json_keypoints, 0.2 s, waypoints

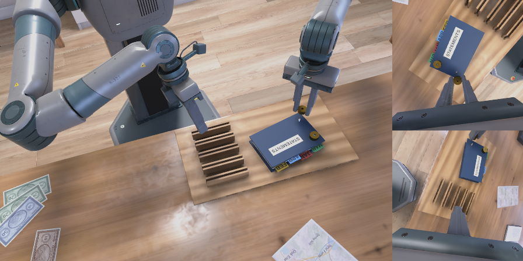R 566 14 143, 30 15 -94, 95 6 32, 0. L 601 314 77, 0 0 -100, -82 -58 0, 24. Base. Camera 1074 -149 868, -57 16 -81, 41 90 -11
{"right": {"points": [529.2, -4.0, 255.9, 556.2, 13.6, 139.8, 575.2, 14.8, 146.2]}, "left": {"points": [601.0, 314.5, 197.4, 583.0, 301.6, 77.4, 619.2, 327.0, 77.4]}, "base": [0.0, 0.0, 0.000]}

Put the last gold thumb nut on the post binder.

{"right": {"points": [529.2, -5.2, 256.0, 555.7, 13.6, 140.1, 574.6, 14.8, 146.3]}, "left": {"points": [605.4, 308.4, 194.1, 590.2, 297.0, 74.1, 621.6, 318.9, 74.2]}, "base": [-0.3, 0.2, 0.000]}
